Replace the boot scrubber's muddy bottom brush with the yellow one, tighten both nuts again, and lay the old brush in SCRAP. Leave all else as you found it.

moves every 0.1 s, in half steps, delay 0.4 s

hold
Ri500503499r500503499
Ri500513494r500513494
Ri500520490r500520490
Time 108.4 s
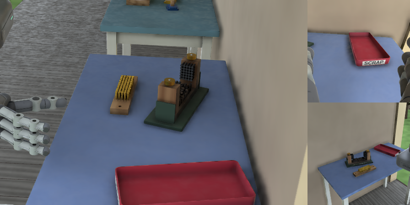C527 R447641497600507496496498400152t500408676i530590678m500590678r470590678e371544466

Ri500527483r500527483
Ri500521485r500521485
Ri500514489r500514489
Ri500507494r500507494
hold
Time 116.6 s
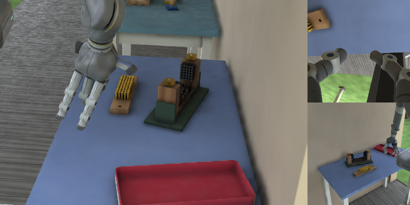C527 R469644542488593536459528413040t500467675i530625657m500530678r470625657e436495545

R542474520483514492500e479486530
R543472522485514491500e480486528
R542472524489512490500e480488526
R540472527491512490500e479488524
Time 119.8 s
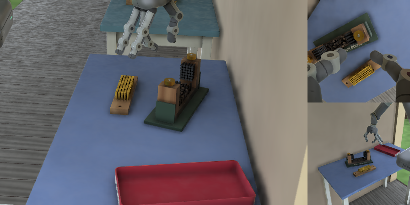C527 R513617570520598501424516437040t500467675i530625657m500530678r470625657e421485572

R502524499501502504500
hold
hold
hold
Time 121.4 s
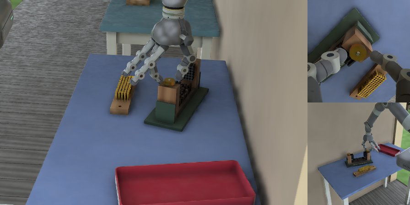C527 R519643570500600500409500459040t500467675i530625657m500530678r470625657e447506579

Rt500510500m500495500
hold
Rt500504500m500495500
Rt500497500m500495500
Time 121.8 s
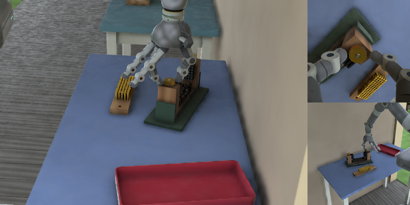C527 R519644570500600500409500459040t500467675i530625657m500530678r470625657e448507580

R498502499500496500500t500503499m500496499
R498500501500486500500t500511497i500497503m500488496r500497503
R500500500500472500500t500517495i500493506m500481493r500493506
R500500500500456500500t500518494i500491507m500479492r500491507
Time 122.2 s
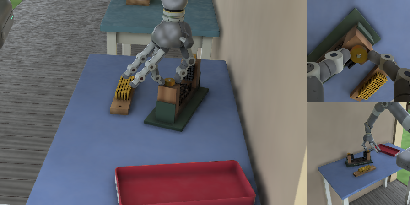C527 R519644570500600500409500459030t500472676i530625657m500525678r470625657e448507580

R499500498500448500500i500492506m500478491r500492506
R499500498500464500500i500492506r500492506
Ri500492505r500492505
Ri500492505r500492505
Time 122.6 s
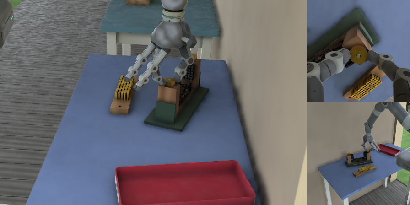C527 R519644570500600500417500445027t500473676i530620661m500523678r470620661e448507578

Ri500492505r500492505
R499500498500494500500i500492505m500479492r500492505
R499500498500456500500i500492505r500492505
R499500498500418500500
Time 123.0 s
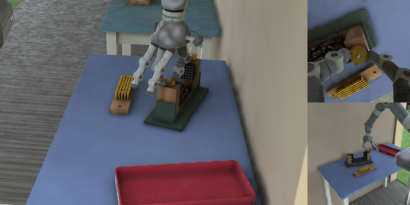C527 R519644570500600500430500429026t500474676i530610668m500523677r470610668e449506576

R499500498502402499500
R499500498502400499500e502496452
R499500498500398500500
R502500499500398500500
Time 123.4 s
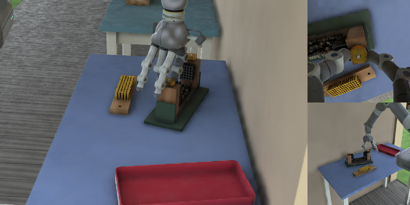C527 R519644570500600500448500415026t500474676i530600674m500523677r470600674e449506574

R502500499500400500500
R502500499500400500500
R502500499500400500500
R502500499502400499500
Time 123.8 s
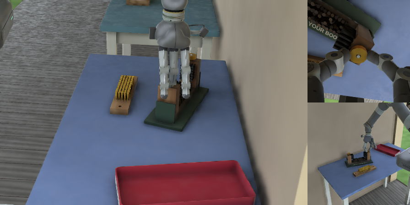C527 R519644570500600500523500403026t500474676i530599675m500523677r470599675e449505565

R502500499502400499500e503506456
R502498499500400500500
R502500501500400500500
R502500501500400500500
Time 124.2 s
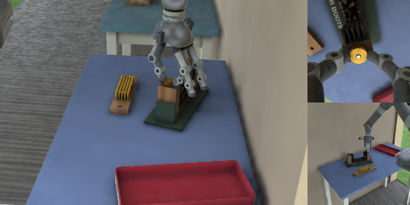C527 R519644570500600500584500446026t500474676i530599675m500523677r470599675e450506558

R501498502500400500500
R501500502500400500500
R501500502500400500500
R501500502500398500500e504514460
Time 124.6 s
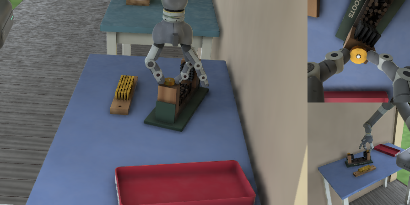C527 R519644570500600500598500520026t500474676i530599675m500523677r470599675e451507550

R501500502500400500500
R501500502500400500500
R499500502500400500500
R499500502500400500500
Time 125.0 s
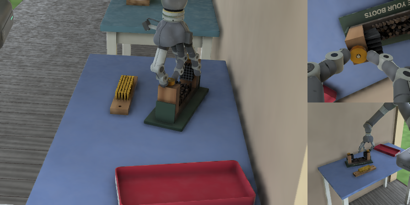C527 R519644570500600500556500583026t500474676i530599675m500523677r470599675e451509543

R499500502500400500500
R499500502500400500500
R498500501501400502500
R498500501500406500500
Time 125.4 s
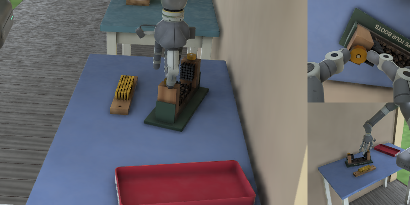C527 R519644570500600500482500598026t500474676i530599675m500523677r470599675e452512535

R499500502500442500500
hold
R499500502500498500500
hold
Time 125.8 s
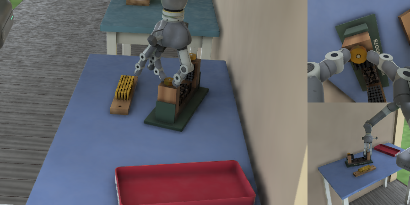C527 R519644570500600500419500558026t500474676i530599675m500523677r470599675e452515530

Rt500512497m500485495
Rt500504499m500495499
Rt500499500m500501500
Rt500498500m500502500
R498500501500508500500t500497500m500503500
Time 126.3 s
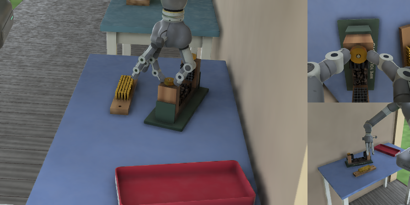C527 R519644570500600500410500543027t500473676i530599675m500523678r470599675e452516528

R498502501500544500500t500497500m500504500e498478540
R500500500500584500500t500496500i500513492m500505500r500513492e497468561
R503498503500602500500i500515491r500515491
R502498499500606500500i500515490r500515490
R501500498501606502500i500513490r500513490
R500500500500608500500i500511491r500511491
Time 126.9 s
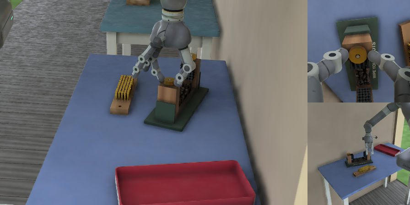C527 R519644570500600500417500556034t500470676i530599675m500527678r470599675e452514532

R501500502500608500500i500508493r500508493
R500498500500610500500i500505496r500505496
R501498498500610500500
R502500499500608500500
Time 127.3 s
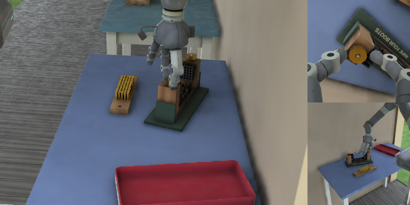C527 R519644571500600500483499598040t500467676i530616664m500530678r470616664e451510541

R502500499500608500500
R499500498500612500500
R499500498500614500500
R499500498500614500500
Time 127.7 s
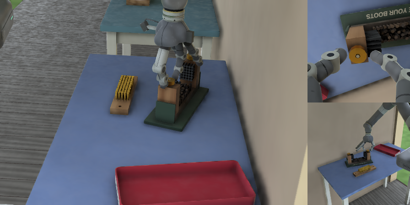C527 R519644571500600500562500578041t500467676i530625657m500531678r470625657e451507549

R500500500500614500500
R499500498500614500500
R499500498500614500500
R498500501500614500500
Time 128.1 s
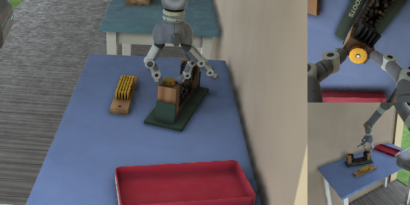C527 R520644570500600500600500503041t500467676i530625657m500531678r470625657e450506558

R498500501500614500500e497502536
R498500501500614500500
R498500499500614500500
R498500501500614500500
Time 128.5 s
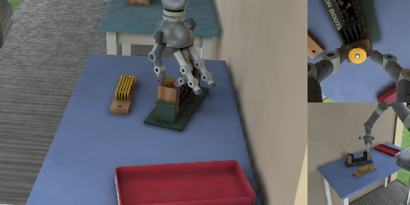C527 R520644570500600500566500425041t500467676i530625657m500531678r470625657e449505567

R498500501500614500500
R498500501500612500500
R498502501498614501500
R499500502498614501500
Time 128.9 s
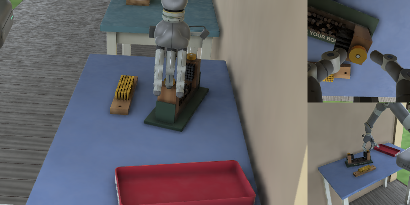C527 R519644570500600500483500401041t500467676i530625657m500531678r470625657e449506576

R501500502500596500500
R500500500500550500500
hold
R499500498500500500500
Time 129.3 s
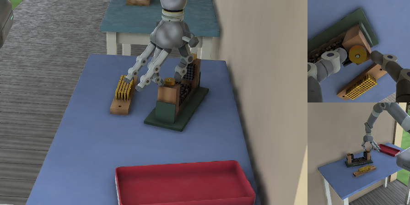C527 R519644570500600500413500451041t500467676i530625657m500531678r470625657e447509587

R500500500
Rt500506500m500494500
Rm500490500
Rt500506500m500495500
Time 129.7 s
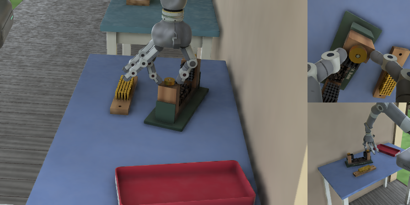C527 R519644570500600500400500493041t500467676i530625657m500531678r470625657e447511593

Rt500506500m500495500
Rt500503499m500497499
Rt500508497i500497503m500488496r500497503
R499502498500494500500t500513495i500493506m500480492r500493506
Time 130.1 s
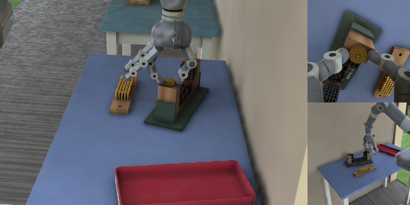C527 R519644570500600500400500493030t500471676i530625657m500524678r470625657e447511593

R499500498500482500500t500514495i500491508m500478492r500491508
R499500498500460500500t500514495i500492506r500492506e502490477
R499500498500428500500i500492506m500479492r500492506
R499498498500404500500i500493505r500493505
R499500498500398500500
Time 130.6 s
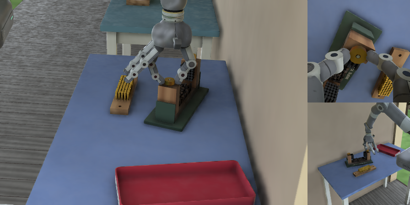C527 R519644570500600500401500489025t500473676i530620661m500522677r470620661e447511593

R501500498500396500500
R501498498500396500500
R501498498500396500500
R502500499500396500500
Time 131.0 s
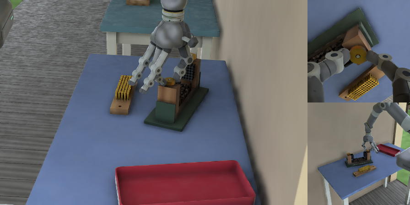C527 R519644570500600500423500436025t500473676i530607671m500522677r470607671e448508586

R502500499500396500500
R502498499502398499500
R502498499502396499500e504498451
R502500499500396500500
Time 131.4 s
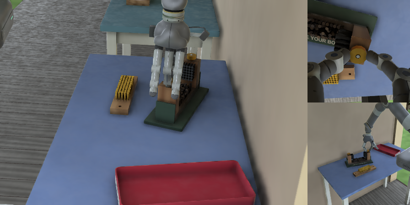C527 R519644570500600500493500400025t500473676i530606672m500522677r470606672e449506577

R502500499500396500500
R501500502500396500500
R501500502500396500500
R500500500500398500500
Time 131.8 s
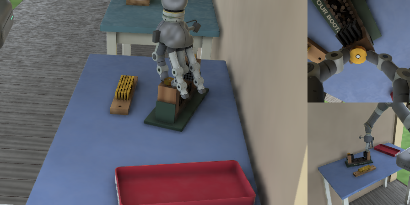C527 R519644570500600500567500426025t500473676i530606672m500522677r470606672e449505568

R500498500500398500500
R500498500501396502500
R501500502501396502500
R501500502500396500500
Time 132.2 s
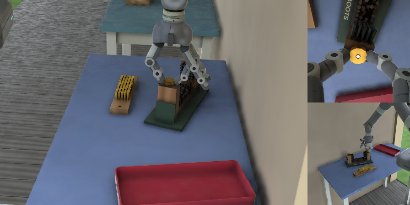C527 R520644570500600500600500497025t500473676i530606672m500522677r470606672e450506560

R498498501500396500500
R498500501500396500500e501510458
R498500501500396500500
R498498501500396500500
